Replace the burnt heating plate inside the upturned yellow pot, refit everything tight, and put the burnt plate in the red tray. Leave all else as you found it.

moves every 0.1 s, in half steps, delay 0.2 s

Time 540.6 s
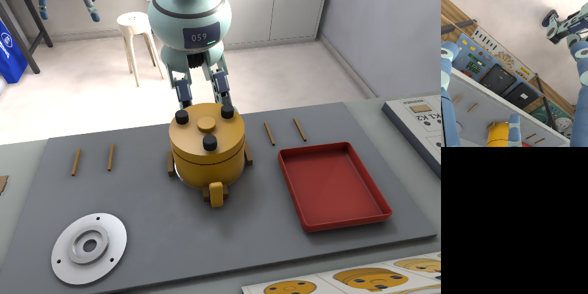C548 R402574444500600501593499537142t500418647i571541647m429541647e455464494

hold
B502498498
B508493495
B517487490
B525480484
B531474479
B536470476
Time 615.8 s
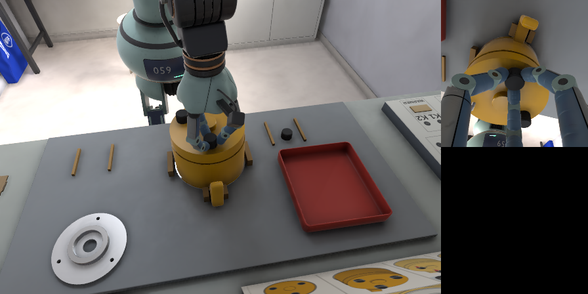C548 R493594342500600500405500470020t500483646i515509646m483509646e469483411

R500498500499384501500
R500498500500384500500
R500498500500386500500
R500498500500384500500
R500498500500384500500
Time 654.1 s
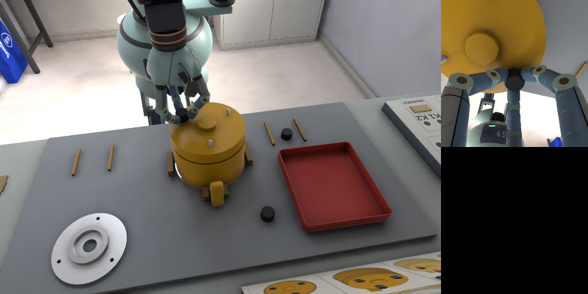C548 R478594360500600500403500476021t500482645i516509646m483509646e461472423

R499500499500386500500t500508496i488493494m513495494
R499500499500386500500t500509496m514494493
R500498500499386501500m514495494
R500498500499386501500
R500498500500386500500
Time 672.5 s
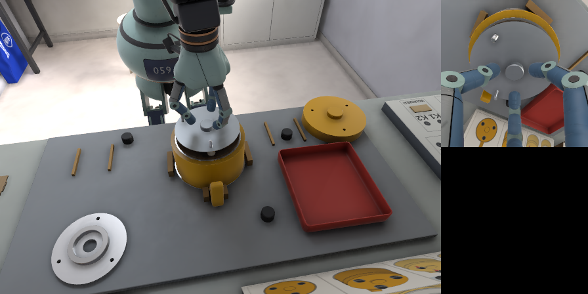C548 R491592356500600500597500525043t500471647i525515647m474515647e466475419

R500510500
R500510500
R500508500
R500508500
R500506500
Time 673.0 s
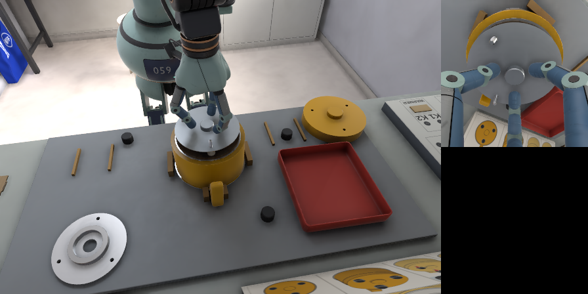C548 R491595356500600500597500524043t500471647i525515647m474515647e467476418

R500504500
R500504500
R500504500
R500504500
R500504500
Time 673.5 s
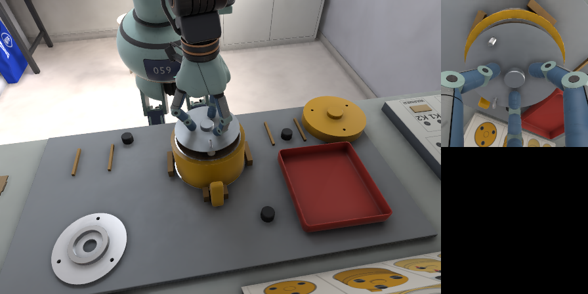C548 R491596356500600500597500525043t500471647i525514646m474515647e467477418

R500500500
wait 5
Rt500505500i496498500m504497500
hold
Rt500505500i496498500m504498500
Rt500505500i496498500m505498500
Rt500505500i496498500m504498500
Rt500505500i496498500m504497500
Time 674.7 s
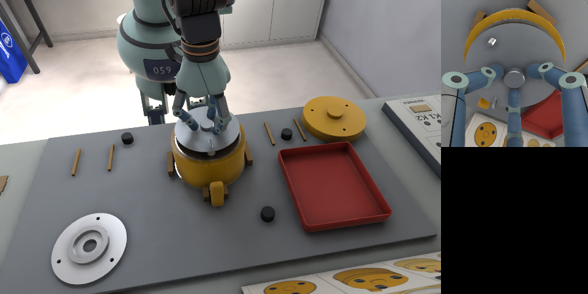C548 R491596356500600500597500525033t500476647i522513646m478512647e467476418

Rt500501500i496498500m504497500
Rt500499500i496498500m500499500
Rt500503499i498498499m503498499
Rt500509497i492495496m509495496
Rt500513495i486492493m515492492
Ri486492493
R500498500
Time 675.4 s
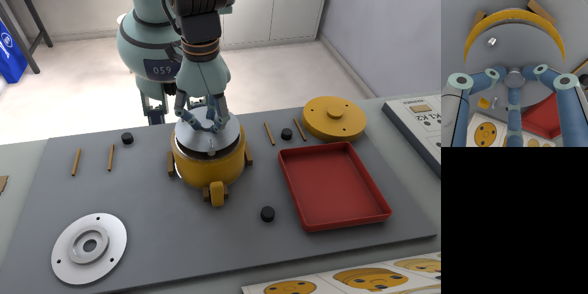C548 R491596356500600500597500525023t500481647i517510646m483510646e467476418

R500494500t500511495m514492493
R500488500i486492492
R500482500
R500476500t500512494m515491492
R500470500t500513494i485491492m516491491
R497464494
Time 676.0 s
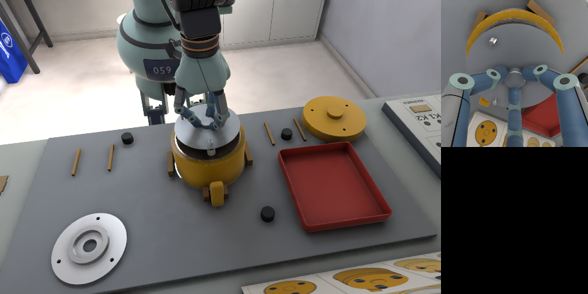C548 R491593356500600500597500525022t500481646i516510646m483510646e466475419

R492460480
R484458460
R475458435
R470466418
R465480410
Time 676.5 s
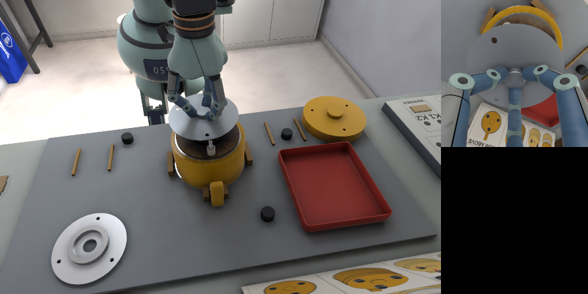C548 R488583349500600500597500525022t500481646i516510646m483510646e464475419

R465500407
R466524408
R470546418
R474568431
R481584447
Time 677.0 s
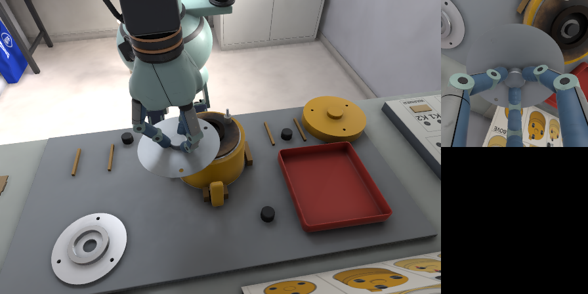C548 R479583324500600501597500525022t500481646i516510646m483510646e463491402

R486594461
R491598473
R495594483
R497584491
R500568497
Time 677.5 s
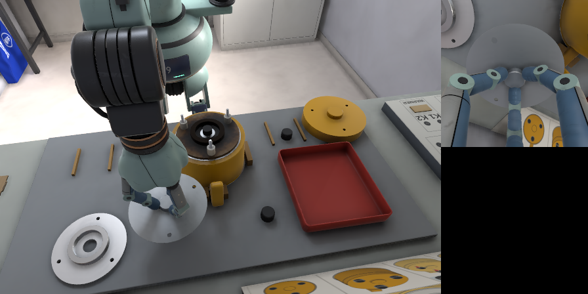C548 R475609312500600501597500525022t500481646i516510646m483510646e462509390

R500552500
R500536500
R500522500
R500514500
R500508500
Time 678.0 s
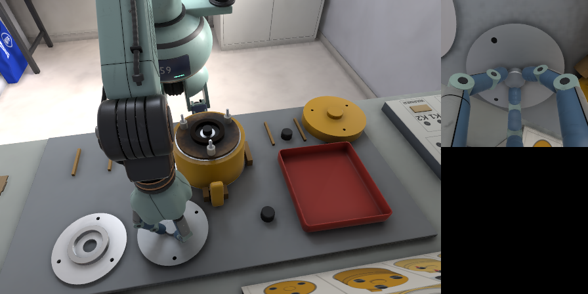C548 R475622311500600500597500524022t500481646i516510646m483510646e463517387

hold
hold
Rt500511495i487493493m513492493
Rt500505498i494497497m506497497
R500498500t500499500i501500500m499500500
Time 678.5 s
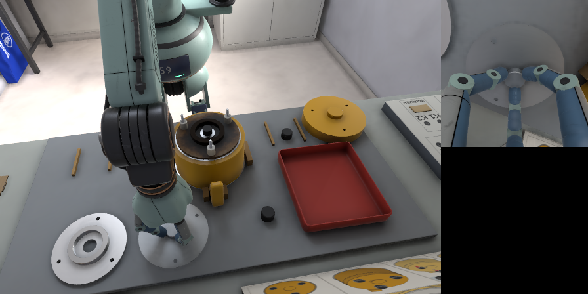C548 R475623311500600500597500524022t500481646i516510646m483510646e463517386

Rt500497500i502501500m498501500
Rt500496500i503501500m497502500
Ri502501500
Rt500498500m499501500
Rm499500500
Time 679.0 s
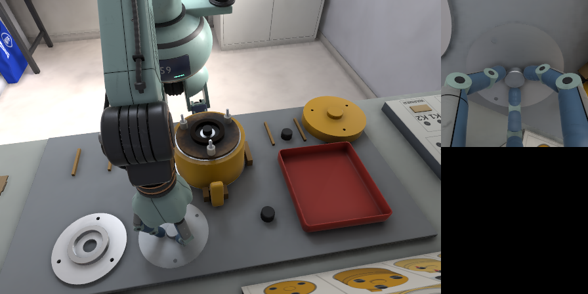C548 R475623311500600500597500524030t500477647i520512646m480512646e463517386

Rt500499500i501500500
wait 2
R500496500
R500492500
R501484501
R501476501
R501464501500504500500
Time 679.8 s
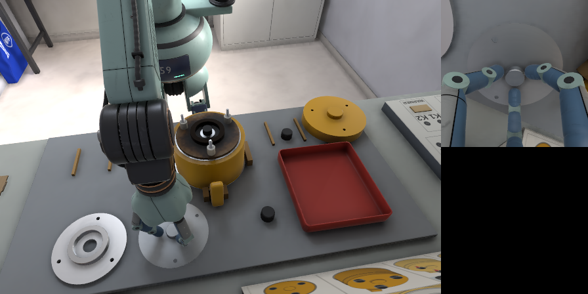C548 R475621312500600500597500524032t500476647i521512646m479512646e463516387

R501452504500510500500
R507438513500514500500
R512428524500516500500
R520422539501518499500
R528424553501520499500
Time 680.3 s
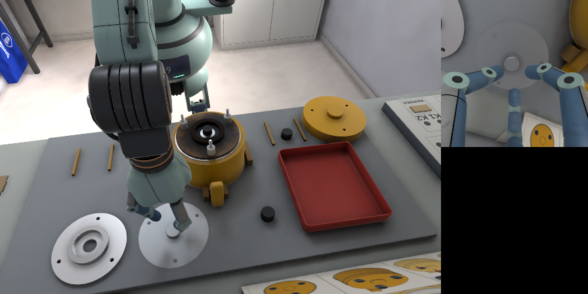C548 R476607314500600499599500515032t500476647i521512646m479512646e463505392

R533434565501518501500
R537442572501518501500
R541454576501518499500
R542464581501518499500
R542474586503520500500
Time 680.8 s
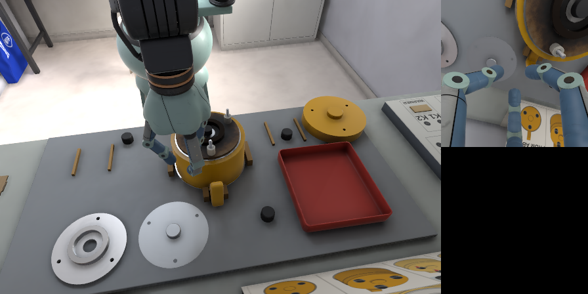C548 R485589332500600499600500497032t500476647i521512646m479512646e465485407

R545482589503520500500
R545496586503518500500
R545510584501518499500
R537522569501518499500
R526532552503518500500
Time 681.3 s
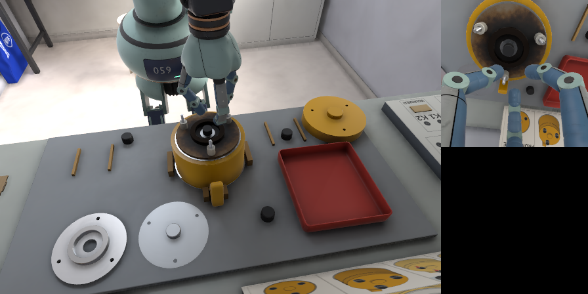C548 R497586356500600499598500479032t500476647i521512646m479512646e468473422

R516534532501516499500
R508532514501512499500
R503520506501508499500
hold
hold
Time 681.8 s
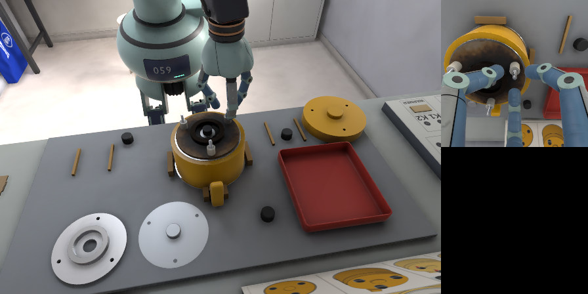C548 R501594365500600500594500466032t500476647i521512646m479512646e470474423

R501508499
R501518499
R499522499
R499522499
R500516500
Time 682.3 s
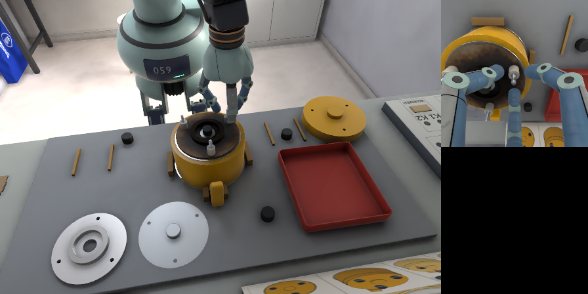C548 R501597365500600500594500466032t500476647i521512646m479512646e471475421

R500512500
hold
R500502500
hold
hold
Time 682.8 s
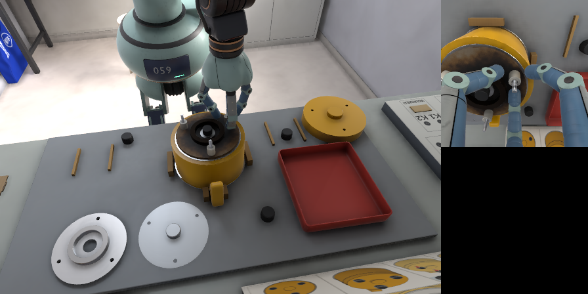C548 R501600364500600500594500466032t500476647i521512646m479512646e472476420

Rt500505500i496498500m504498500
hold
Rt500505500i496498500m504498500
Rt500505500i496497500m504497500
Rt500505500i496497500m504497500
Rt500505500i496497500m504497500
Rt500505500i496498500m505498500
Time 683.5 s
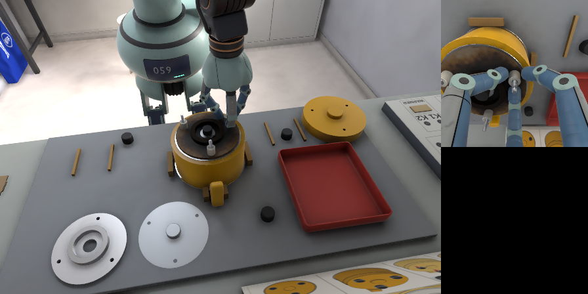C548 R501600364500600500594500466016t500485647i515508647m486508647e472476420

Rt500505500i495498500m505498500
Rt500501499i498499499m502499499
Rt500504497i494496496m506496496
Rt500507496i490494494m510494494
Rt500509496i489494494m511494494
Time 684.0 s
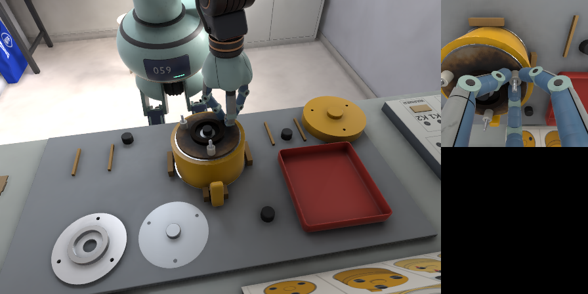C548 R501600364500600500594500466011t500487646i512507646m488507647e472476420

R500496500
R500490500
R500480500
R500468500
R501458501
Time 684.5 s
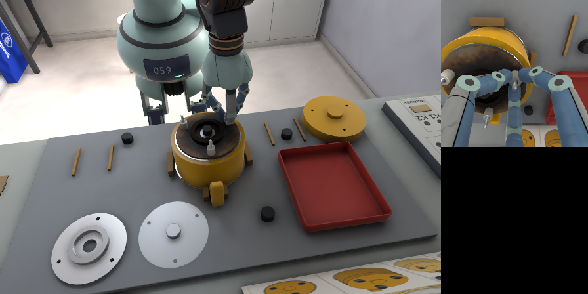C548 R501597364500600500594500466010t500488646i512507646m488507646e471475421

R501448501
R505462514
R514498539
R521532557
R525556565
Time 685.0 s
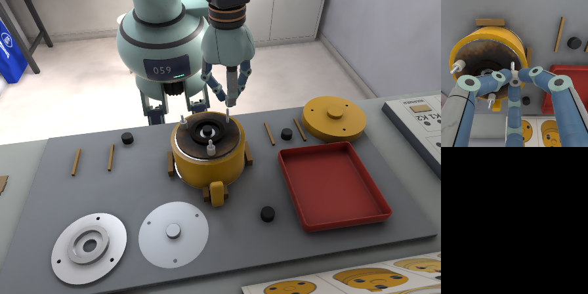C548 R503589368500600500594500466010t500488646i512507646m488507646e469471427

R525570565
R522576562
R519574553500500500500
R517572544
R513566534
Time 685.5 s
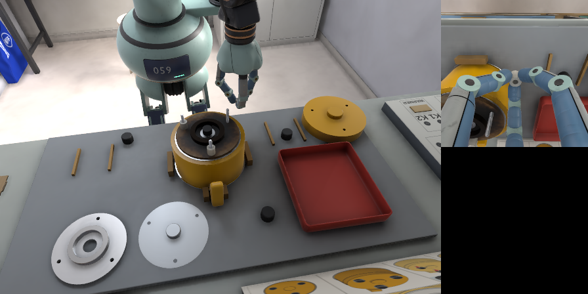C548 R509607385500600500594500466010t500488646i512507646m488507646e476474425

R508556523
R504542510
R501530504
R500520500
R500512500
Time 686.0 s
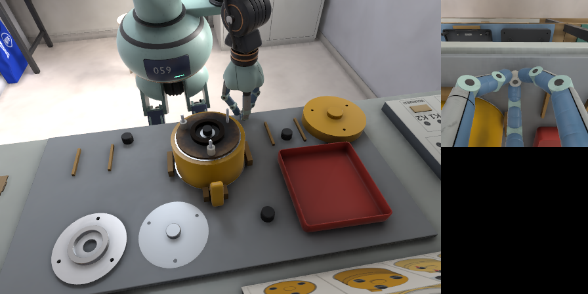C548 R510621391500600500594500466010t500488646i512507646m488507646e483481420

R500506500
R500504500
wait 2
R500502500t500504498i495497497m505497497
R500500500t500501500i499500500m501500500
Rt500498500i502501500m498501500
R500500500t500496500i503502500m497502500
R500496500t500493500i505503500m495503500
